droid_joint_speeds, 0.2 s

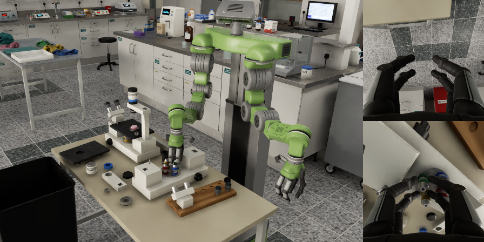R joints -33 -9 59 64 116 153 110, 433 30 112, 0 0 -100, 78 62 0, 20, tips 18 -18 146, 18 17 147, -18 16 147, -18 -16 146. L joints 60 -2 86 24 127 139 60, 312 605 177, 0 0 -100, -99 10 0, 35, tips 18 25 147, 18 -25 147, -18 -25 147, -18 25 147. Torso joints 649. Base. Camera 1370 1240 976, -57 -72 -39, -79 62 2

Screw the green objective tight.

[0.01, -0.17, 0.37, -0.32, 0.24, -0.29, -1.89, 0.85, 0.000, 0.005, -0.001, 0.000, 0.000, 0.000, 0.000, 0.000, 0.000, 0.000, 0.000, 0.000, 0.00, 0.00, 0.00, 0.00, 0.00, 0.00, 0.00, 0.72, 0.000, 0.000, 0.000, 0.000, 0.000, 0.000, 0.000, 0.000, 0.000, 0.000, 0.000, 0.000, 0.000, 0.000, 0.000, 0.00]
